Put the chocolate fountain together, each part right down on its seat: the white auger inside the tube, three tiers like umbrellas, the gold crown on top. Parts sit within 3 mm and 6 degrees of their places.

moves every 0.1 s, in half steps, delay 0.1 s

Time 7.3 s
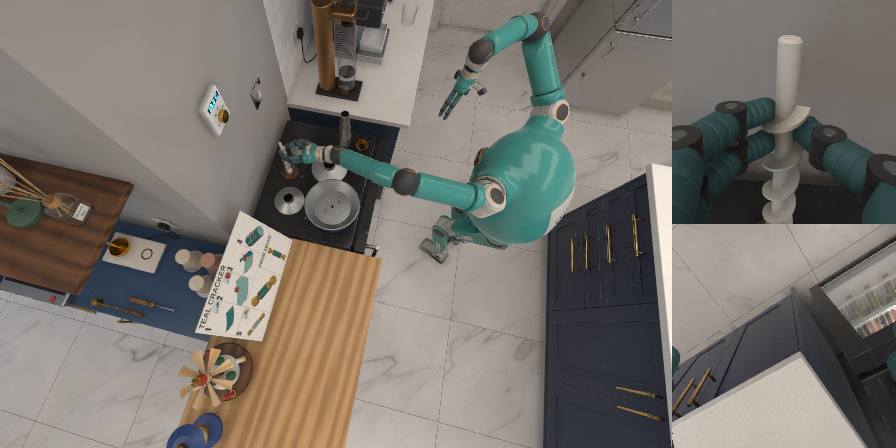C571 R609746456501600500430501428126t500425646i512574647m488574647e668702500 L437767420404517521521500598008t500514646i512488648m488488648e551733366

Lt500490495i500506496m500506496
L500490500i500507497m500507497
L500476500t500491496i500508497m500508497
L501458498
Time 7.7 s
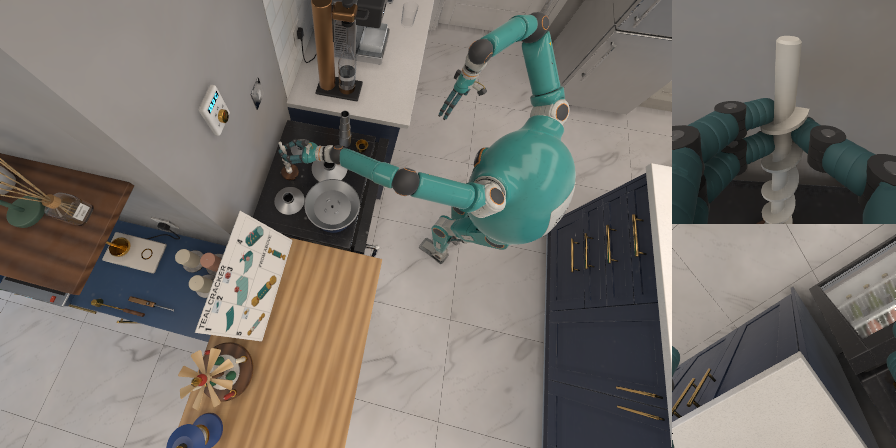C571 R609746456501600500430501428126t500425646i512574647m488574647e668702500 L437766420404517521521500598007t500512645i512488647m488488647e551733366

L508446492
L523438478500498500500
L537436460500496500500
L550436446500496500500
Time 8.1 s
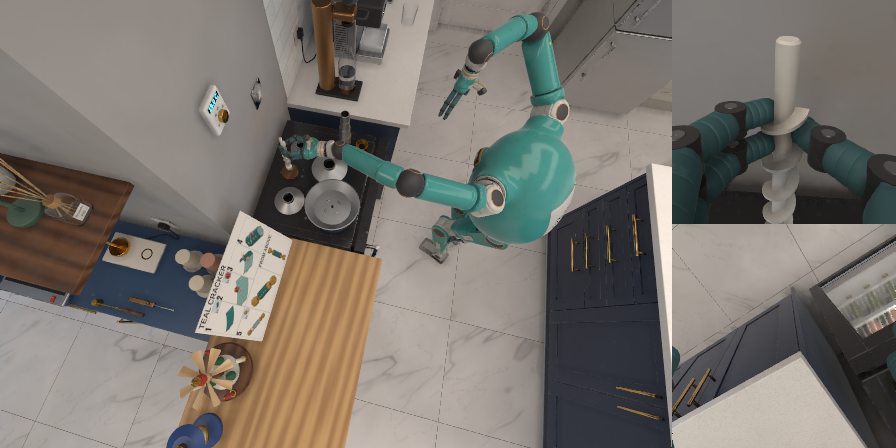C571 R609746456501600500430501428126t500425646i512574647m488574647e668702500 L440754416404517520520500598007t500512645i512488647m488488647e553727361

L557442440500494500500
L561446437500494500500
L562452435500494500500
L564458433500494500500
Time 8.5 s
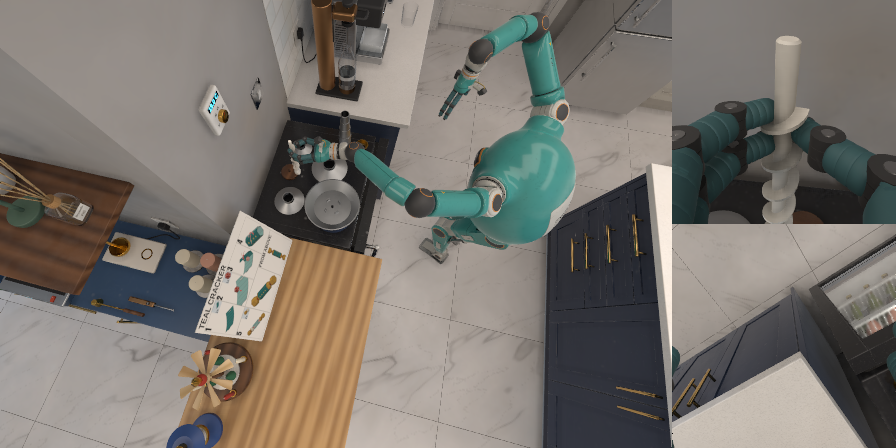C571 R609746456501600500430501428126t500425646i512574647m488574647e668702500 L453742404403517517517500599007t500512645i512488647m488488647e557720341

L565462430500494500500
L567466430500494500500
L566472428500494500500
L568480425500492500500e511600435
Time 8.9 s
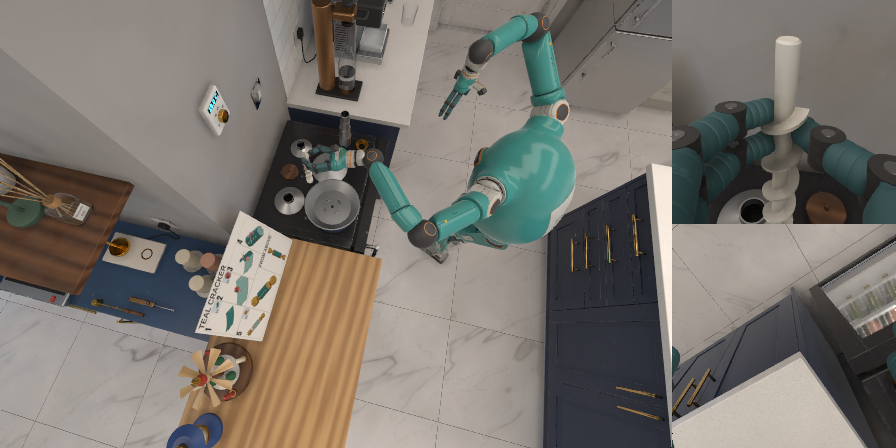C571 R609746456501600500430501428126t500425646i512574647m488574647e668702500 L467734389402517513513499599007t500512645i512488647m488488647e560732319

L567490423e517592446
L565502422498494500500
L558514428498494500500
L544528444500494500500
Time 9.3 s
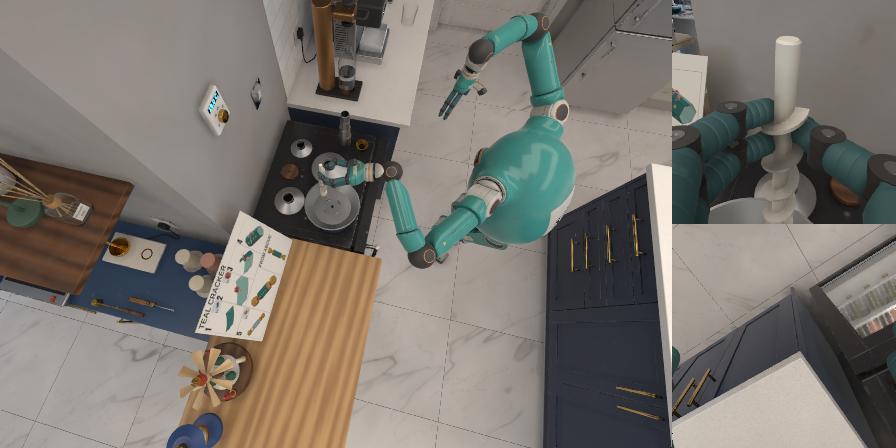C571 R609746456501600500430500428126t500425646i512574647m488574647e668702500 L482733373402517510510500600007t500512645i512488647m488488647e563753307

L528536462
L514536480500496500500
L506528492
L501514498
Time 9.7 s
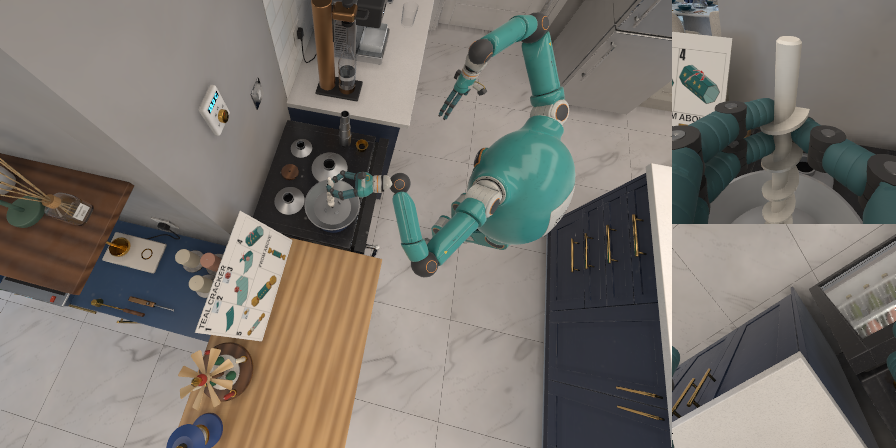C571 R609746456501600500430501428126t500425646i512574647m488574647e668702500 L487741366402517507507500600007t500512645i512488647m488488647e568766301

hold
hold
hold
L500502500500504500500
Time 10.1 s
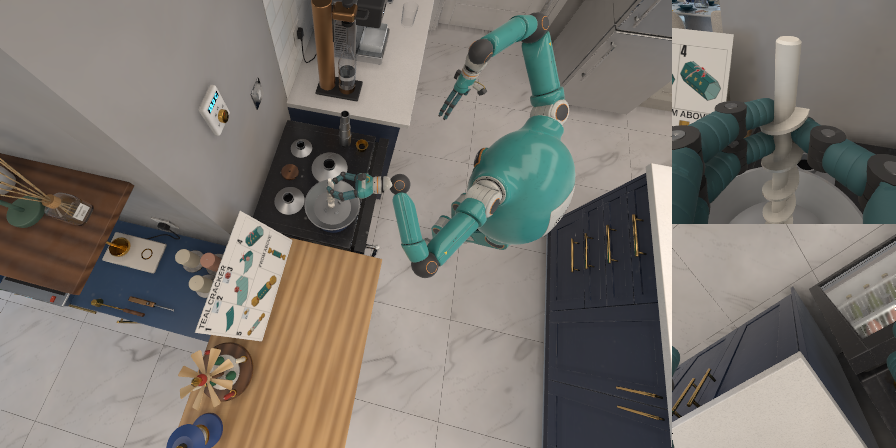C571 R609746456501600500430501428126t500425646i512574647m488574647e668702500 L487741366402517507507500600007t500512645i512488647m488488647e569766301

L500504500500508500500
L500504498500516500500
L500504498498524499500
L500506498498528499500
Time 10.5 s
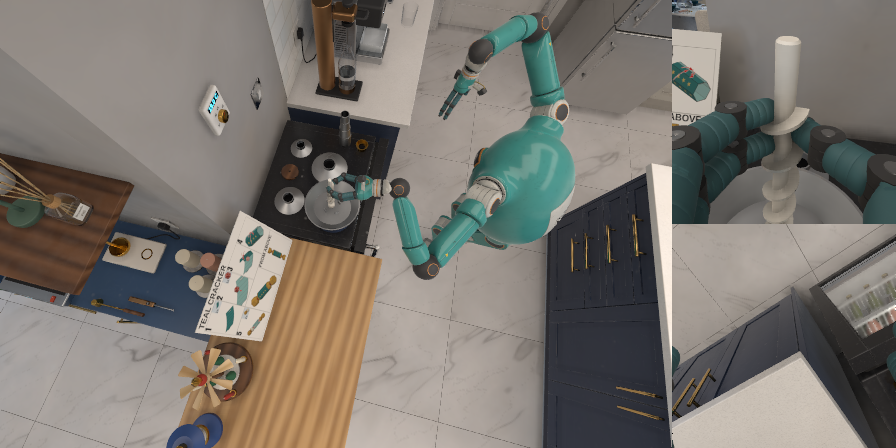C571 R609746456501600500430501428126t500425646i512574647m488574647e668702500 L487742366403518515516500599007t500512645i512488647m488488647e570769299

L500504498500530498500
L499504496500528500500
L499502496500522500500
L500504498500514500500
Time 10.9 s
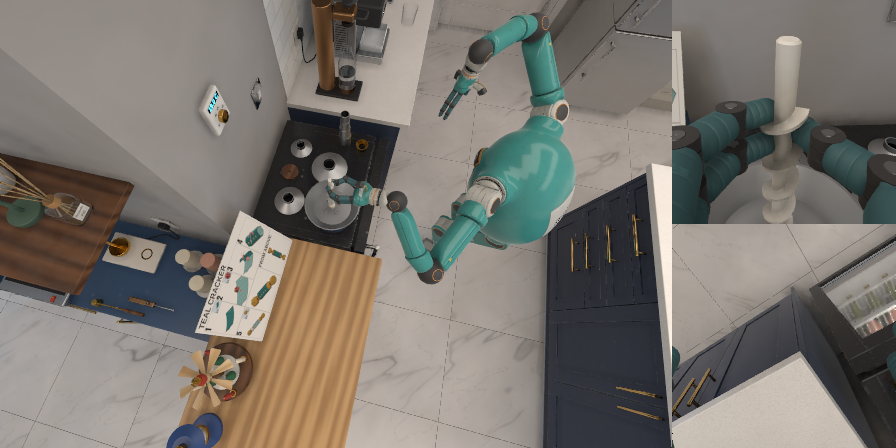C571 R609746456501600500430501428126t500425646i512574647m488574647e668702500 L487744366408519535535500593007t500512645i512488647m488488647e575775296

L500506500
L500510502500502500500
L500512502
L500512500
